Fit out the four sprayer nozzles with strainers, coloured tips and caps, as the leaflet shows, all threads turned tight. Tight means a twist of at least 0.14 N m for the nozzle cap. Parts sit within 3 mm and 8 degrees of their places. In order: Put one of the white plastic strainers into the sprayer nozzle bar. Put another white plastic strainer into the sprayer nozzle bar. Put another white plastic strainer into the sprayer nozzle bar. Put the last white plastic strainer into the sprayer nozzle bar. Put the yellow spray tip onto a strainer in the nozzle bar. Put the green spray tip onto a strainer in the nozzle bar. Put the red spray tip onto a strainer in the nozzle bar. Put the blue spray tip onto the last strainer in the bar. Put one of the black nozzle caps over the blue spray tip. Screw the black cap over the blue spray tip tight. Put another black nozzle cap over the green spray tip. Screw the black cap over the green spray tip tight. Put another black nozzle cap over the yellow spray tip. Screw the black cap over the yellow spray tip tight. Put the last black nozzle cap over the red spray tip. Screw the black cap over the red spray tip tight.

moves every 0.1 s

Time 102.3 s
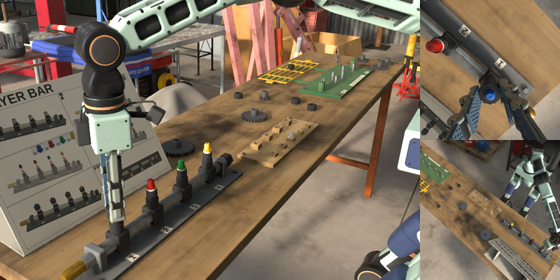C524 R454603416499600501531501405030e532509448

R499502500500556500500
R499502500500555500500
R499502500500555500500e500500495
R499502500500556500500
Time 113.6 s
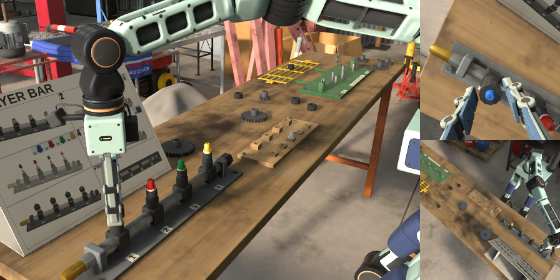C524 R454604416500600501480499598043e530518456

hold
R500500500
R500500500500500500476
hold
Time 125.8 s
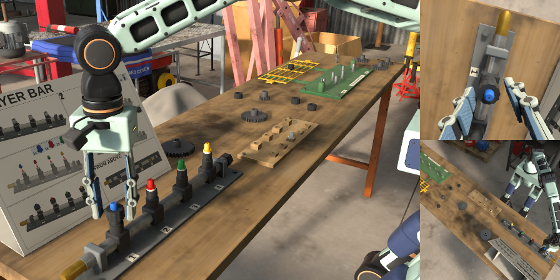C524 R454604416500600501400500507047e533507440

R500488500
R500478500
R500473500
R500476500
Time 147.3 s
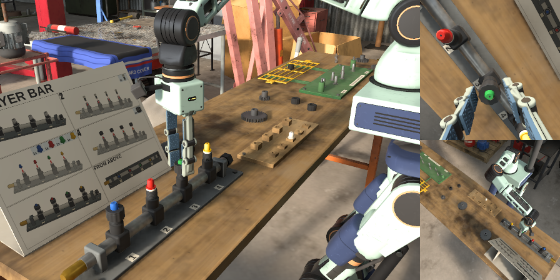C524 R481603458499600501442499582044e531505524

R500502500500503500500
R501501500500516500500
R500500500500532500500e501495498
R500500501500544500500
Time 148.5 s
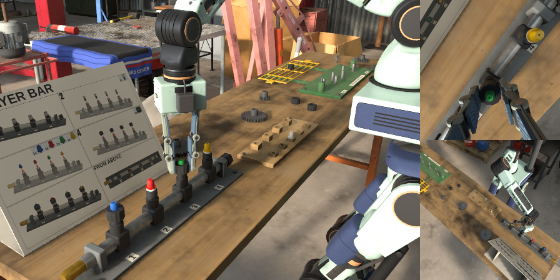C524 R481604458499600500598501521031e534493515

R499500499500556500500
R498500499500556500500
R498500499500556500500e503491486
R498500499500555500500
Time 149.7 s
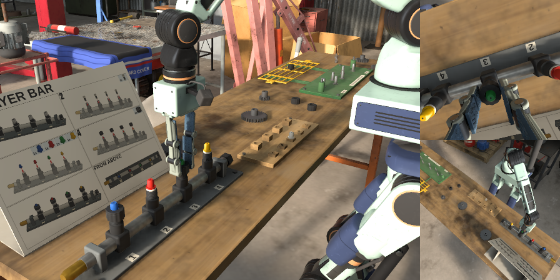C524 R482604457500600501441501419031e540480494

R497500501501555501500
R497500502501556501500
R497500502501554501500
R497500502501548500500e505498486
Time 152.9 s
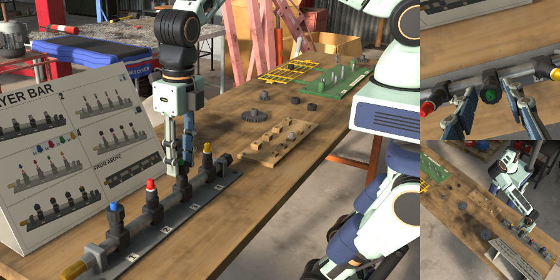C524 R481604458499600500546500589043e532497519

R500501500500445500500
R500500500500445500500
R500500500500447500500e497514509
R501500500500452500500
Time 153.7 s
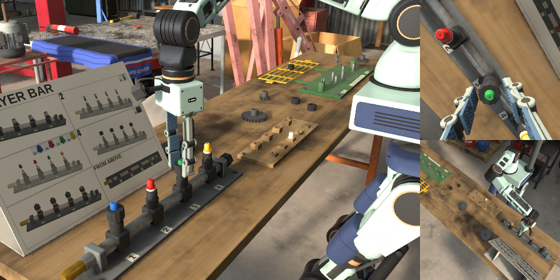C524 R481604458500600501442499581043e531505524

hold
R500500500500500500476
R500501500
hold
hold
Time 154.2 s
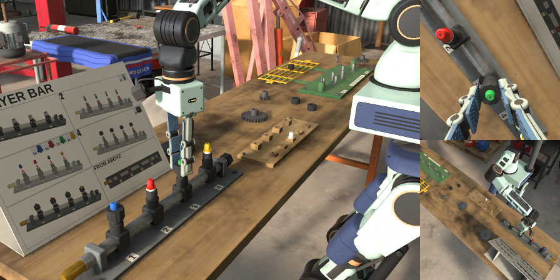C524 R481604458500600501442499581030e530505524

hold
hold
R500500501500509500500
R500500501500525500500e501496498
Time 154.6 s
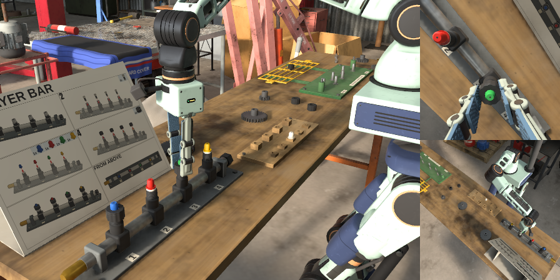C524 R481604458500600501450499587030e531505524

R500500501500539500500
R500500500500549500500
R500500500500554500500e503488493
R500500500500556500500
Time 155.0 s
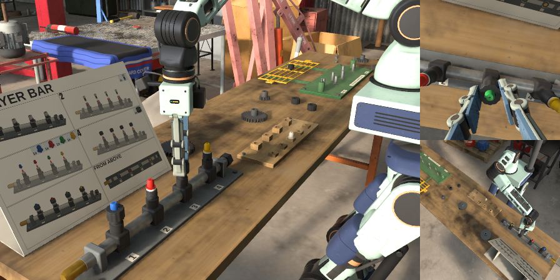C524 R481604458499600500522500597030e532501521

R500500500500554500500
R500500500500555500500e503488490
R500500500500555500500
R499500499500554500500
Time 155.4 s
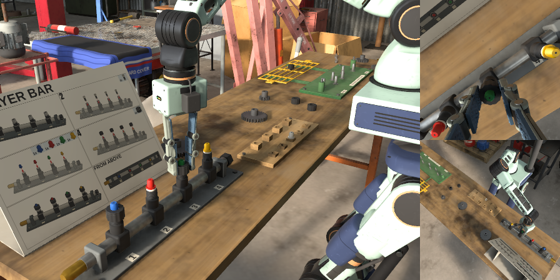C524 R481604458499600500587501549030e533495517

R499500499500555499500
R499500499500556499500e503490487
R499500499500555500500
R498500499500555500500
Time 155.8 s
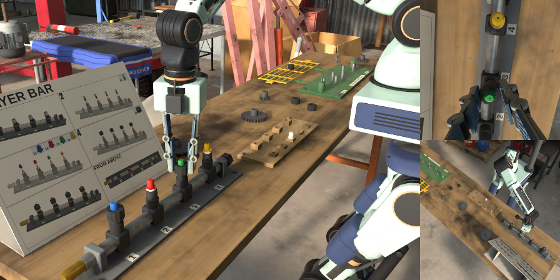C524 R482604458499600501595501468030e535489511

R498500499500555499500
R498500499500555499500e503492486
R498500499500556500500
R497500500500554500500
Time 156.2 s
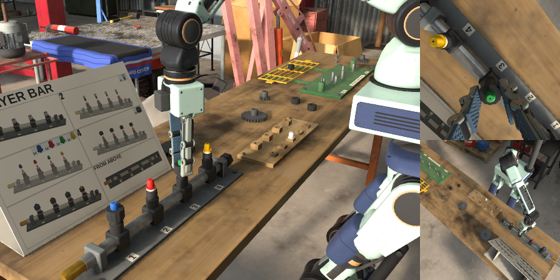C524 R482604458499600501549501413030e537485504

R497500500500555500500
R497500500500555500500e504493485
R497500500500554500500
R497500501500556500500
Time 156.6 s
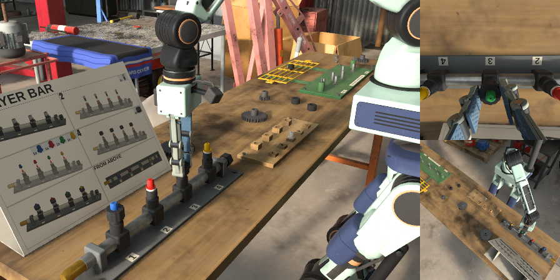C524 R482604457500600501459501409030e539481497

R497500501500555501500
R497500501501555501500
R497500501501555500500e505496484
R497500502501555500500
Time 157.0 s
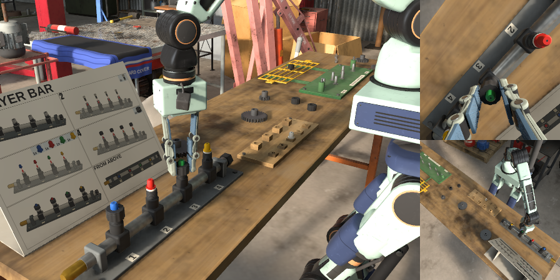C524 R482604457500600500405500469030e541479489

R497500502501550500500
R497500502501545500500
R498500502501532500513
R498500502501514500500
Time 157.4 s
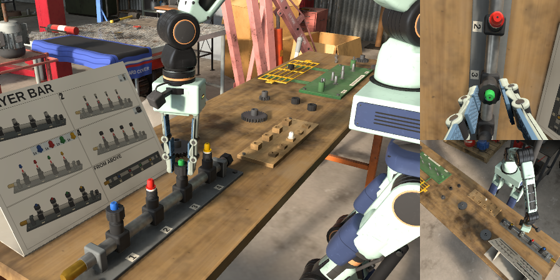C524 R481604458499600500403499525037e543477483

hold
hold
R500501500500491500500
R500500500500476500500
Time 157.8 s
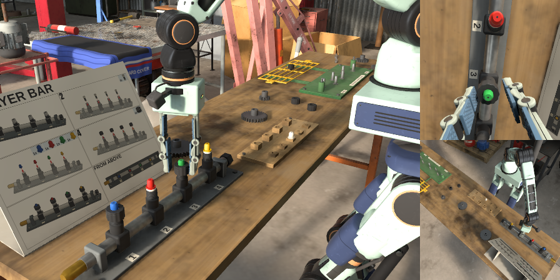C524 R481604458500600500401499516043e543478483

R500500500500461500500
R501500500500451500500e494504518
R501500500500446500500
R500500500500445500500
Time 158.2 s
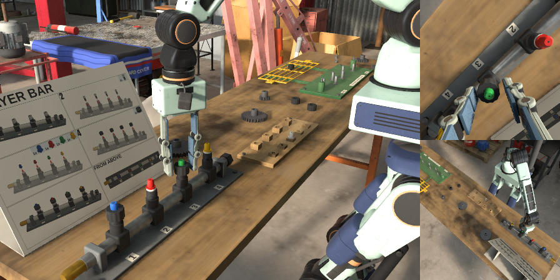C524 R481604458499600501417500445043e541479490

R500500499500444500500
R500500500500445500500
R501500500500445500500e494508519
R501501500500445500500
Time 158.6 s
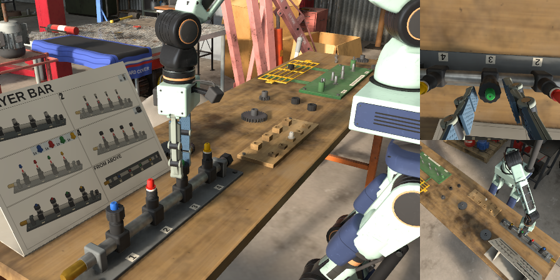C524 R481604458499600501484501401043e539481497

R500500500500445500500
R500500500500444500500
R500500500500445500500
R500500500500446500500e493512517
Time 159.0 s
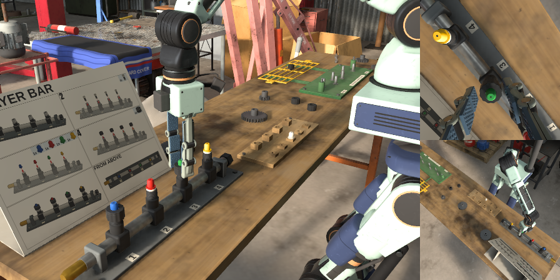C524 R481604458499600501563501422043e537485505

R500500500500445500500
R500500500500446500500
R500500500500445500500
R500500500500446500500
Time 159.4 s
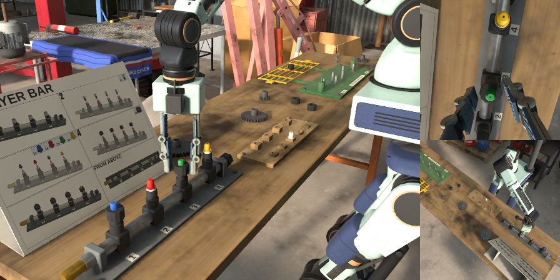C524 R481604458499600501600501495043e535490512

R500500500500444500500e495514515
R500501499500445500500
R500501500500445500500
R500500500500446500500
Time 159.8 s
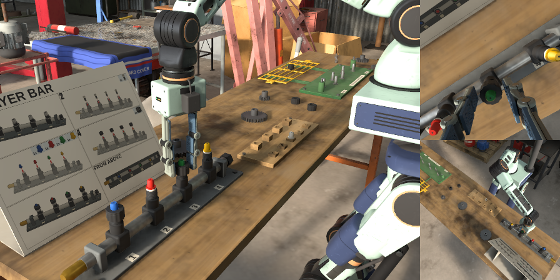C524 R481604458500600501571500570043e533496517

R500500500500445500500e496515512
R500500500500446501500
R500500500500445500500
R500500500500445500500
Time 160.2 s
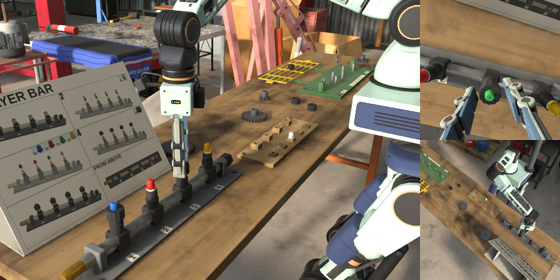C524 R481604458500600501496499600043e531501521

R500500500499448500500e498513510
R501500500500456500500
R500500500500469500500
R500500499500486500500
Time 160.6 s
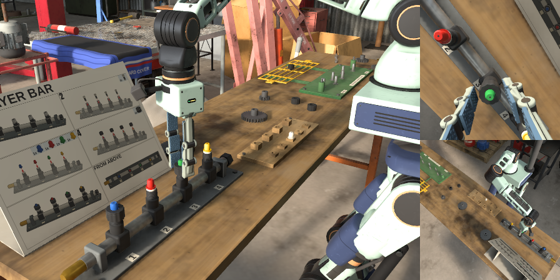C524 R481604458500600501442499582043e531506524

hold
R500500500
hold
R500500501500500500476
R500500500
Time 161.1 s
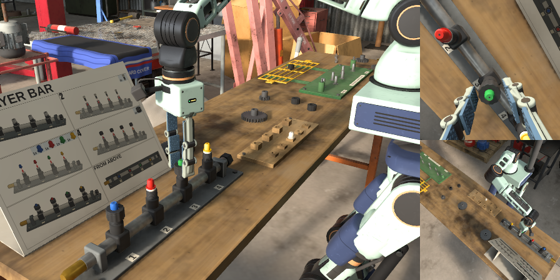C524 R481604458500600501442499581040e531506524

hold
hold
hold
hold
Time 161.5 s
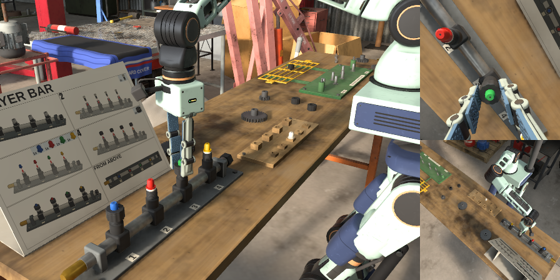C524 R481604458500600501442499581031e531506524

hold
hold
R500500501500508500500
R500500501500518500500
R500500500500533500500e501495498
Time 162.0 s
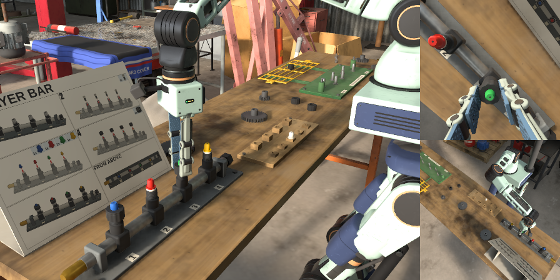C524 R481604458500600501459499591031e531505524

R500500500500548500500
R500500500500554500500
R500500500500555500500e503488492
R500500500500555500500
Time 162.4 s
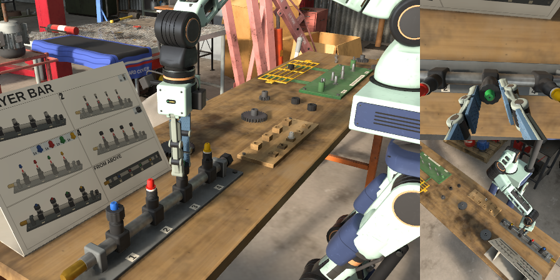C524 R481604458499600501537500593031e532500521

R499500500500555500500
R499500500500555500500e503488489
R499500500500556500500
R499500499500554500500
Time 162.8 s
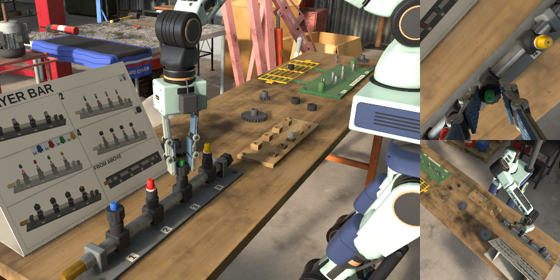C524 R481604458499600501594501535031e533494516

R499500499500554500500
R499500499500555500500e503490487
R498500499500555500500
R498500499500555500500
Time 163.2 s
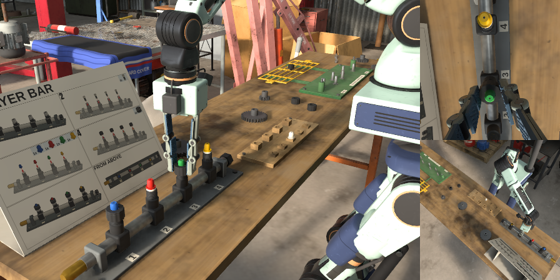C524 R482604458499600501589501453031e535489510

R498500499500552500500
R498500500500539500500
R498500500500524500500
R498500500500511500500
